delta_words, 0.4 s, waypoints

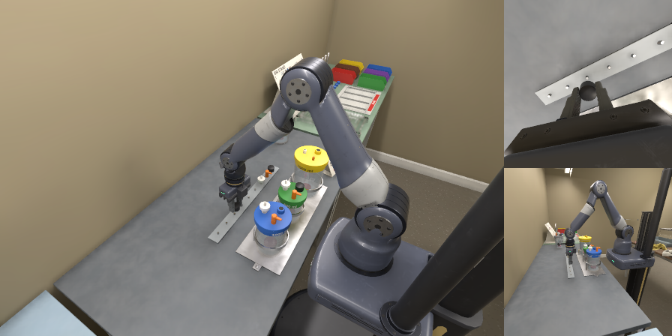R -47 723 671, 0 100 1, 65 0 76, 29. Base. Camera 1636, 1 63 78, 100 -2 0

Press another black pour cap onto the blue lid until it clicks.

R right 20 up 89 near 15 ccw 1 close 10 B500500500
